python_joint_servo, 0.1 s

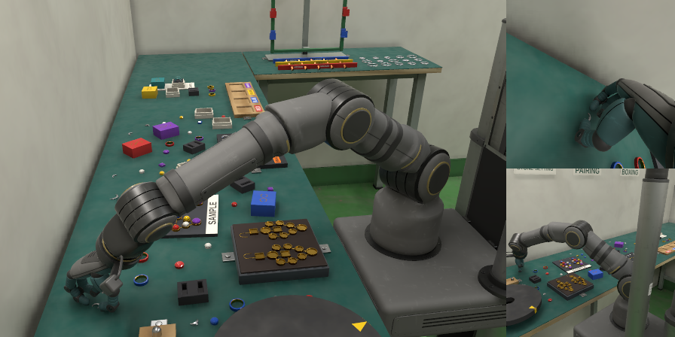R joints -28 47 -9 65 -30 49 69, 633 159 -2, 0 0 -100, 87 -49 0, 10, tips 14 24 91, 15 55 92, 5 37 62. Torso joints 395. Base. Camera 471 728 504, -13 -89 -45, -99 14 0
arm.servo_j([-0.484, 0.827, -0.149, 1.128, -0.530, 0.851, 1.207])
arm.gripper.move(0.010)
arm.move_thumb(0.014, 0.024, 0.091)
arm.move_index(0.015, 0.055, 0.092)
arm.move_middle(0.005, 0.037, 0.062)
torso.move(0.395)
base.move(0.000, 0.000, 0.000)

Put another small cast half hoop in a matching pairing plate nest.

arm.servo_j([-0.484, 0.828, -0.150, 1.128, -0.529, 0.850, 1.207])
arm.move_thumb(0.015, 0.024, 0.091)
